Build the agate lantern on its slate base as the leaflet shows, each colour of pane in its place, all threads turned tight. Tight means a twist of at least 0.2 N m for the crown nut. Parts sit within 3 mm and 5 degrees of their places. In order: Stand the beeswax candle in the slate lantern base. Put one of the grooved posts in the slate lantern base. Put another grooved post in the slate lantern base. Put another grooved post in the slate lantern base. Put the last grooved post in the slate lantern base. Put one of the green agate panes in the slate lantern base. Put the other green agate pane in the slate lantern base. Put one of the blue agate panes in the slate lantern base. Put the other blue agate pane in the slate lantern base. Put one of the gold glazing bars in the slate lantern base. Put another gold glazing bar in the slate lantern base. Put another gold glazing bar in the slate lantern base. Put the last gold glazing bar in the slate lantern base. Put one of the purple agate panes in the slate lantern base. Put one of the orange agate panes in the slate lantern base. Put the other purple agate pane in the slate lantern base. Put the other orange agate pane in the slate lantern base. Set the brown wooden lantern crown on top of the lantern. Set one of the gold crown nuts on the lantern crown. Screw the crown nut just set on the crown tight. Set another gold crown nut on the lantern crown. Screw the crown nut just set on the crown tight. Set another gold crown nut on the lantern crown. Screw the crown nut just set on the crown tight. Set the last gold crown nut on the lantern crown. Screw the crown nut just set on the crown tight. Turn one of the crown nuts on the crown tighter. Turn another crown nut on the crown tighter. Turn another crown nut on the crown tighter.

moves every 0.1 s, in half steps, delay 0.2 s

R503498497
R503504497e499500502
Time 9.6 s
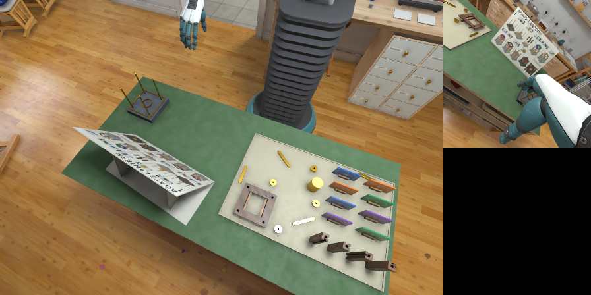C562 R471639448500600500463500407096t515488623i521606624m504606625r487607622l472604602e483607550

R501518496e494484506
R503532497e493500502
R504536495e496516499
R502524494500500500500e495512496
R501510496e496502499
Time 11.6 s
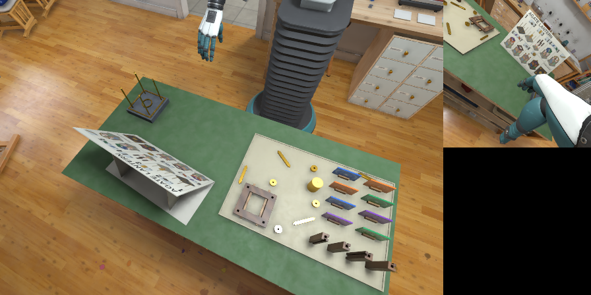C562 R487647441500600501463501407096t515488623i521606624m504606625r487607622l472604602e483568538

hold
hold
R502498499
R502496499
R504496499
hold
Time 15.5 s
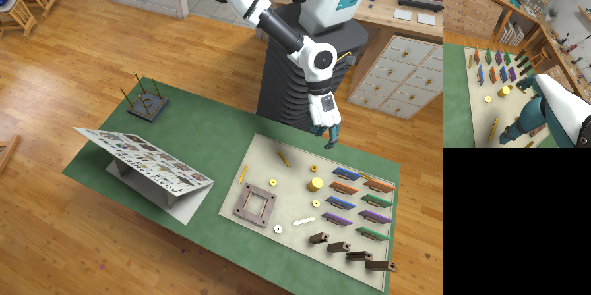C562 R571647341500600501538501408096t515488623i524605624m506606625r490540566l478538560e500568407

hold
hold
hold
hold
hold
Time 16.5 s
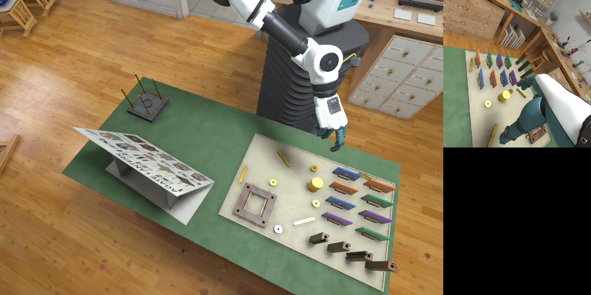C562 R573647339500600499540499408096t515488623i524605624m506606625r490540566l478538560e501568405

R485482474485500502500
R482482471482500503500
R476478468480502502500
R472478468478504504500
R468478467478506504500
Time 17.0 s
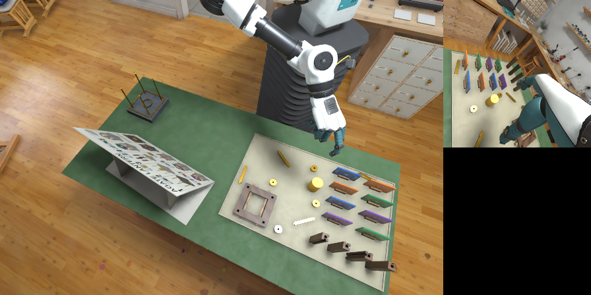C562 R569643332499599487540488409096t515488623i524605624m506606625r490540566l478538560e496576408

R465476464475506505500
R461476465475508507500
R458478466475510507500
R456482468475512507500
R453484471474516509500
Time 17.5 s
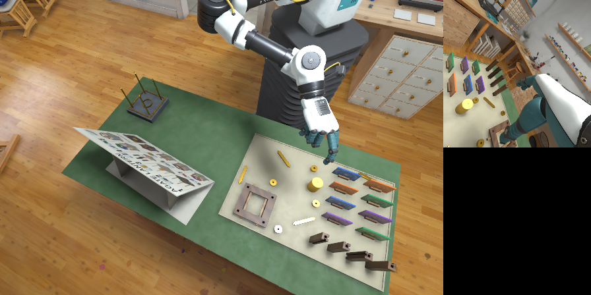C562 R559637322494594466536471412096t515488623i524605624m506606625r490540566l478538560e491593412

R449488474476518509500
R451492476478520510500e517598514
R451498481481522509500e522592509
R454502488484524510500e531590507
R459508491486526510500e543594509
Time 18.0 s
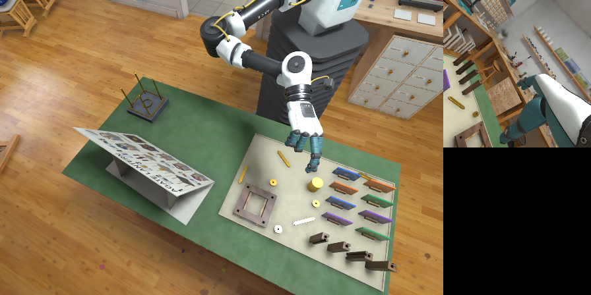C562 R545634313481584449526454415096t515488623i524605624m506606625r490540566l478538560e492618416

R463514497489528509500
R469518499492530506500
R475522501498530501500
R483528501501528496500
R493532502505530491500
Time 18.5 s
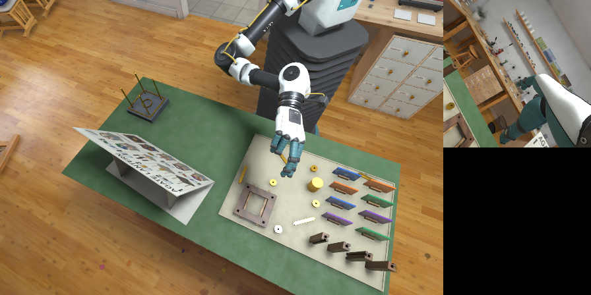C562 R533637311463576447509446416096t515488623i524605624m506606625r490540566l478538560e505643417

R506536502509528486500
R521536500512526481500
R536536499515524478500
R551534497516520474500
R562528496517516472500
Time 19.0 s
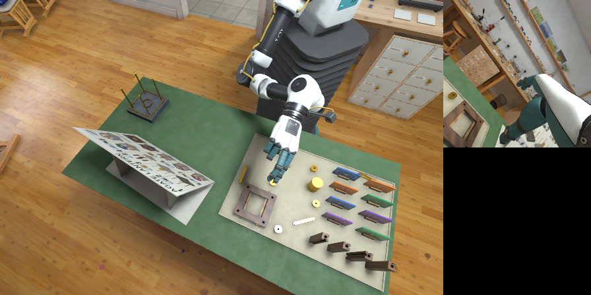C562 R532647312459583463482452414096t515488623i524605624m506606625r490540566l478538560e526659413

R571522495517514472500
R578516497516510474500
R582508500516508476500
R579500501515504478500
R575496502515502479500
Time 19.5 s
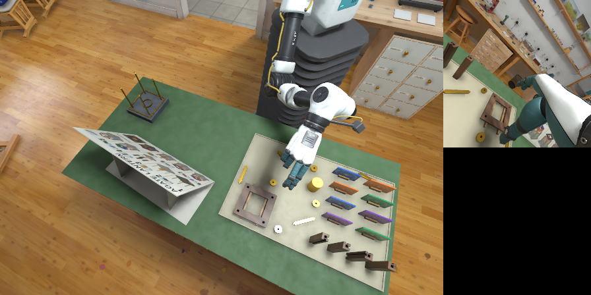C562 R549655311478596482460474412096t515488623i524605624m506606625r490540566l478538560e552662404

R572494503514500483500
R565490505510500486500
R557488505510500488500
R546488506507498490500
R534490506506498494500
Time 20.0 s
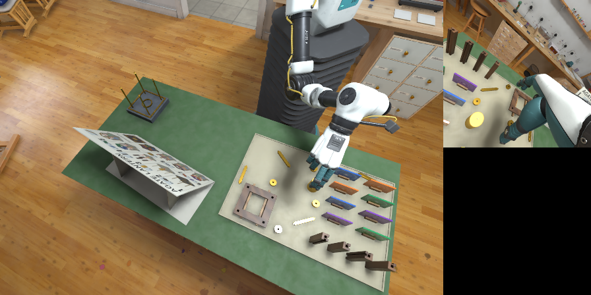C562 R569655312494600495455493411096t515488623i524605624m506606625r490540566l478538560e570658398

R524492505504500495500
R513494504
hold
hold
hold
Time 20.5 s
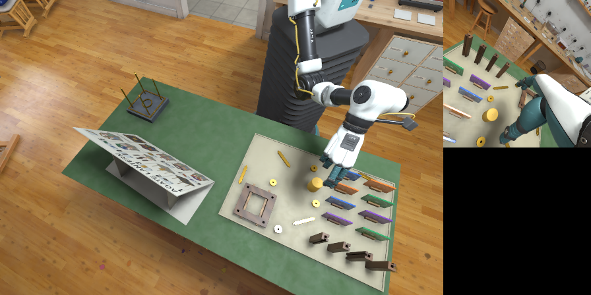C562 R578654313500600500455500411096t515488623i524605624m506606625r490540566l478538560e577655396

hold
hold
R499494504
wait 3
R501514502t500509501i500488501m500491500
R501532502t500512501i500485501m500488500
R503540505500498500500t500513501i500487500m500488500
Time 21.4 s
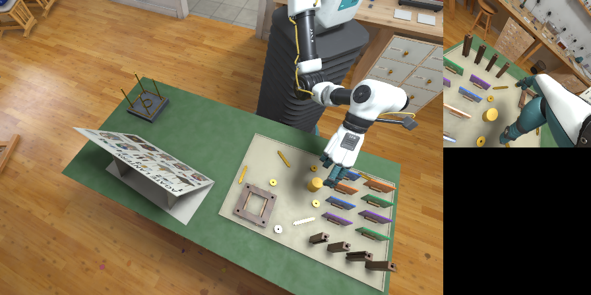C562 R578654313500600500455500411096t515488623i524605624m506606625r490540566l478538560e577655396

R503538503t500512500i500489500m500488500
R501540502t500512500i500495500m500488500
R501540502t500506500i500494500m500495500
R501540502t500505500m500495500
R501540502t500507500i500496500r500500499l501501499
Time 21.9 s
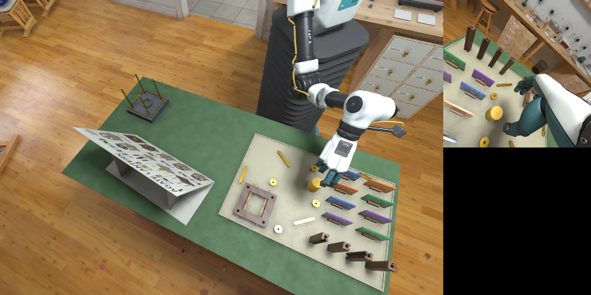C562 R578664313500600500456500410066t515506624i524586625m506588625r490540566l478538560e575659401

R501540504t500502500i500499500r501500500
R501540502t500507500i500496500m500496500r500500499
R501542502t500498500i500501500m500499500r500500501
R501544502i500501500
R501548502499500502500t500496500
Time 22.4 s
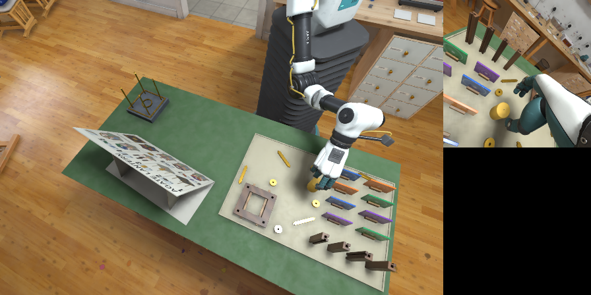C562 R578676313500600500456500410054t515513624i524582625m506583625r490540566l479539559e573663405

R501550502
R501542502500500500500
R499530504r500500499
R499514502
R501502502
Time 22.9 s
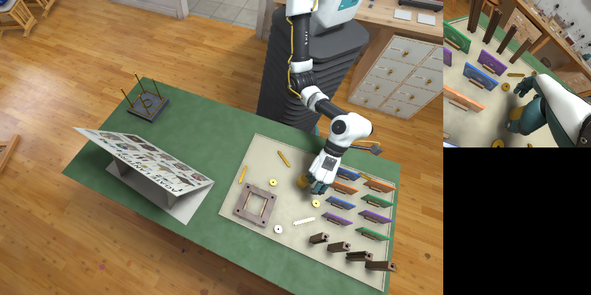C562 R578689313500600500456500410056t515511624i524583625m506582625r490540567l479539559e572666409

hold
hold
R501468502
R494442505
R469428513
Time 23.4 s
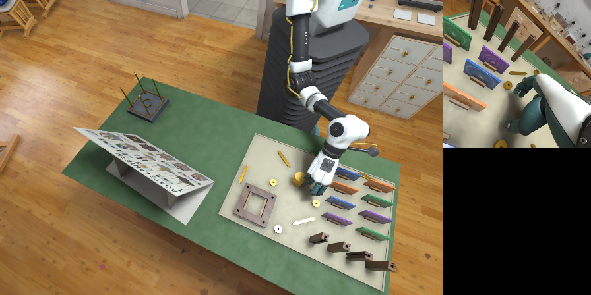C562 R578691313500600500456500410057t515511624i524583625m506582625r490540566l479539559e572667410

R444438527
R434468532
R441500528
R466520517
R490520505
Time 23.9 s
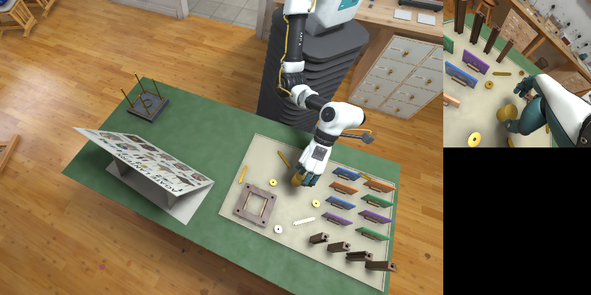C562 R566679318500600500456500410057t515511624i524583625m506582625r490540566l479539559e563666409

R501512502
hold
R501498502
hold
R501500502
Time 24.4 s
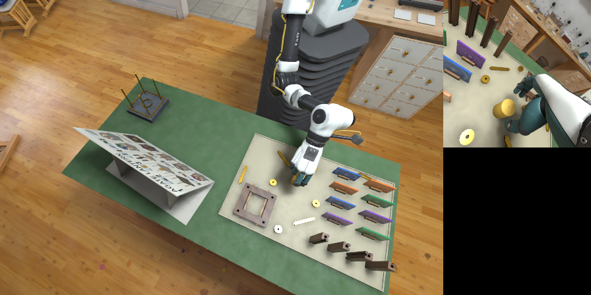C562 R563683319500600500456500410057t515511624i524583625m506582625r490540566l479539559e557668412

R502514501
R504530499
R504536501
R504532501
R501518502
R501504502
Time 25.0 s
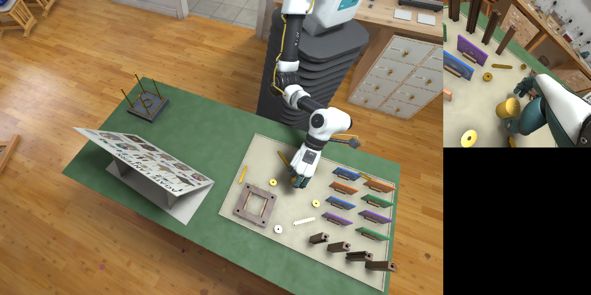C562 R564688318500600501456500410057t515511624i524583625m506582625r490540566l479539559e558669414

hold
hold
Rt500505500i500495500m500495500
hold
Rt500505500i500495500m500495500
Rt500504500i500495500m500495500
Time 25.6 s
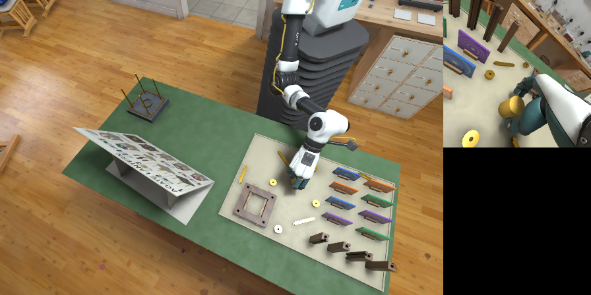C562 R564691318500600500456500410055t515511624i524582625m506582625r490540566l479539559e558669415

Rt500504500i500495500m500495500
Rt500504500i500495500m500495500
Rt500504500i500495500m500495500
Rt500504500i500495500m500495500
Rt500504500i500495500m500495500
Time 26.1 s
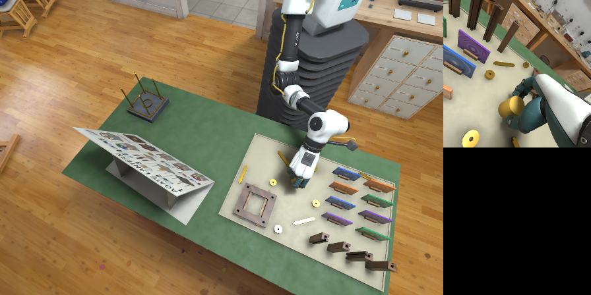C562 R564691318500600500456500410040t515518624i524574625m506573625r490540566l479539559e558669415

Rt500501500i500499500m500499500
Rt500507499i499498500m500497499r500500499
Rt501513498i499496499m500495498r500500497l500500497
Rt501516496i499494498m500493497
Rt501515497r500500497
R501488502t501516496i499492498m500491497r500500497l501501498
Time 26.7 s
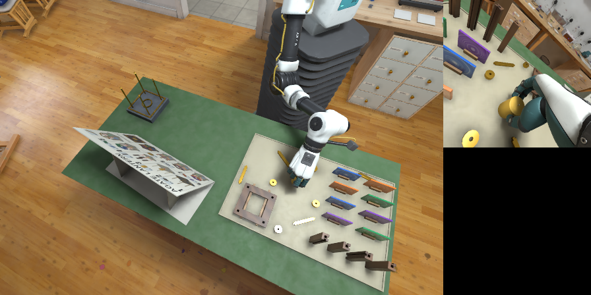C562 R564691318500600500456500410034t515521625i524570626m506570626r490540565l479539559e558669415

R501474502t501515497l501501498
R501454502r500500497l501501498
R501436502r500500497l500500498
R502432501
R501440502m500492498r500501497l500500498
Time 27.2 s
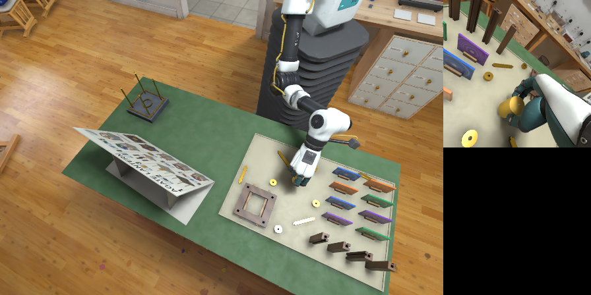C562 R564687319500600500456500410033t516522624i524570625m506570625r490540561l479540555e558669413

R501456502
hold
R499492502t500515497r499501499l500501499
hold
hold
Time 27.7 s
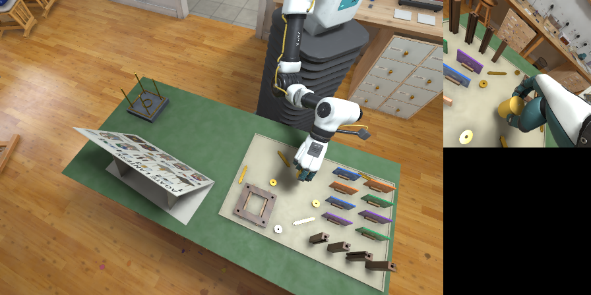C562 R564675318500600500456500410033t516522624i524570625m506570626r490541557l479541552e558666408

Rr500502499 B500500498
B499498489
B498497477
B497495466
B496494456
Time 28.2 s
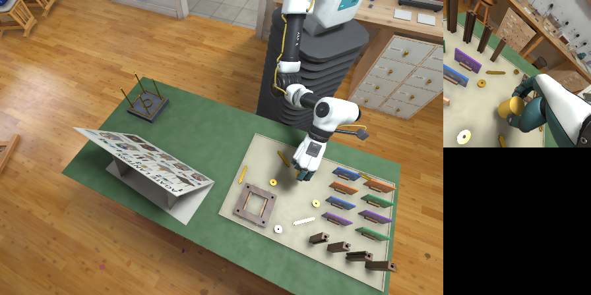C562 R562675319500600500455500411033t515521624i524570625m506570626r490543556l478542551e557666409

B495492445
B495491437
B494490430
B494490427
B493490423
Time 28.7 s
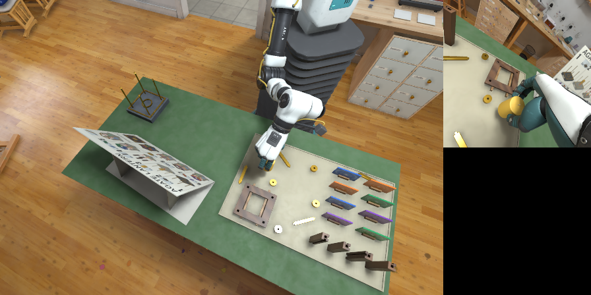C562 R530675330500600500439500421033t515521624i524570625m506570626r490543556l478542551e541666419

B493490422
B493489424
B494489427
R502496501 B494491432
B495492438
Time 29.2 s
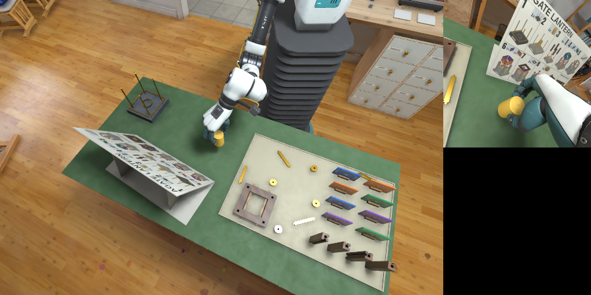C562 R485675358500600500419500441033t515521624i524570625m506570626r490543556l478542551e522666440

B496493446
B496494457
B497495468
B498497478
B500499491
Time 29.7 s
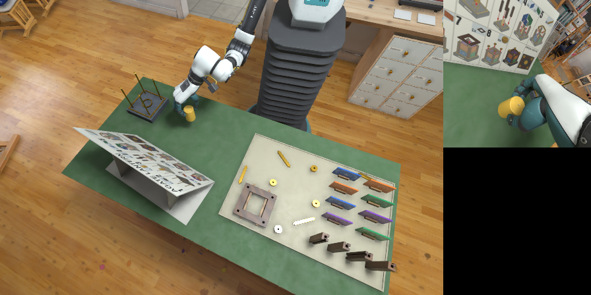C562 R458675387500600500408500460033t515521624i524570625m506570626r490543556l478542551e511666459

hold
hold
hold
hold
hold
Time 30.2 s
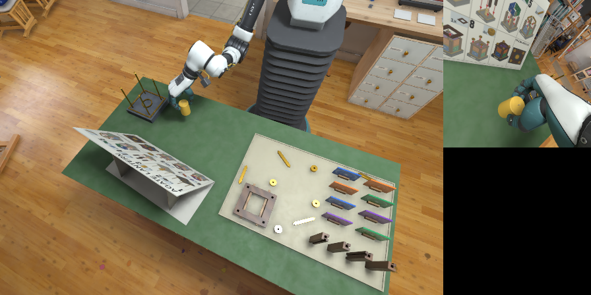C562 R454675393500600500407500464033t515522624i524570625m506570626r490543556l478542551e510666463

R480478511500494500500
R456456520500486500500
R432434531499480502500t502516497m500491497
R419424538499476502500
R410416541502474501500
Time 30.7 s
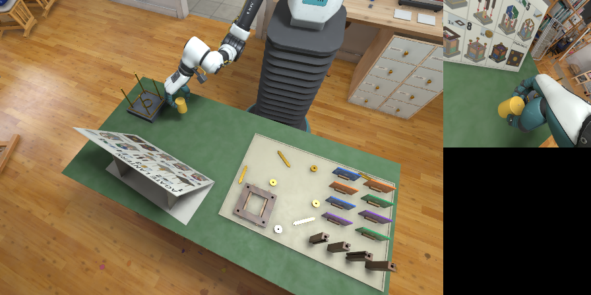C562 R449671394500600501409500459033t515521624i524570625m506570626r490543556l478542551e503663466

R409416543502474501500
R407422543499474502500
R405430544499472502500
R398450546499470502500
R398476546499472502500
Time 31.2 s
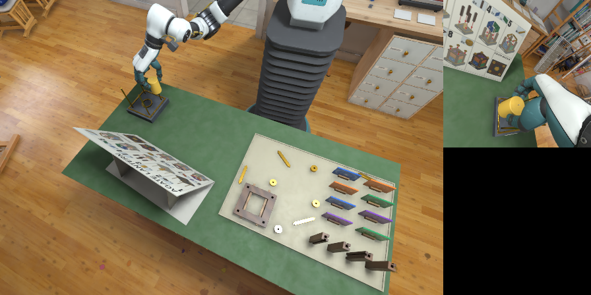C562 R424651405499600502421500439033t516521625i524570625m506569625r490543556l478542551e476643481

R432524531498482501500
R471566514498490501500
R494590505
R504588501
R504586499
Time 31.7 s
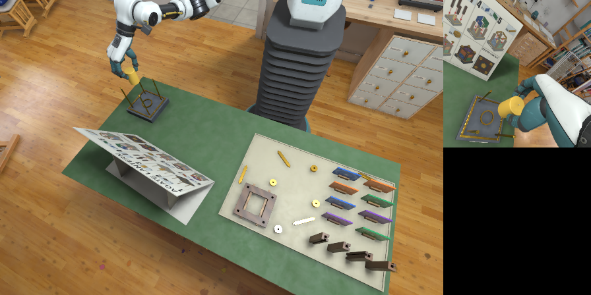C562 R403652414498600501435499424033t516521625i524570625m506569625r490543556l478542551e468631491

R504586499
R504578501
R503566503
R504544501
R504530501
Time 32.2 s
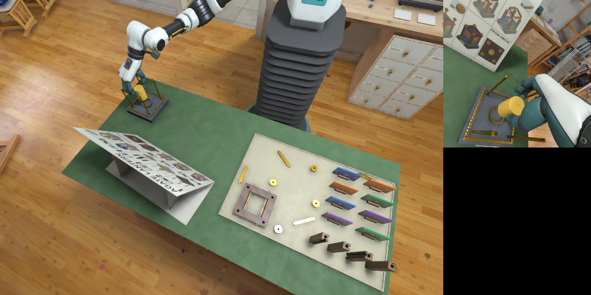C562 R403676414498600501435499424033t516521625i524570625m506569625r490543556l478542551e473640492

R502514501
hold
Rt500516496i500493499
R504494501
hold
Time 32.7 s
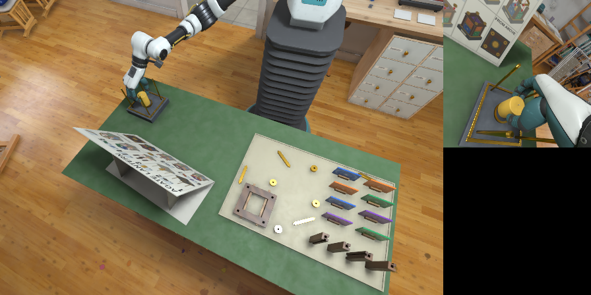C562 R403684414498600501435499424033t516521625i524570625m506569625r490543556l478542551e475643491

R505494506
R507494511
R505494510
R503494505502500499500
hold
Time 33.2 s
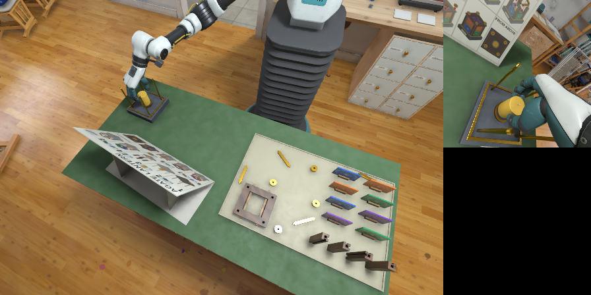C562 R404684415498600501435499424033t515522624i525569625m506570625r490543556l478542551e475643492

R504496499500500500500
hold
hold
R501494502
hold
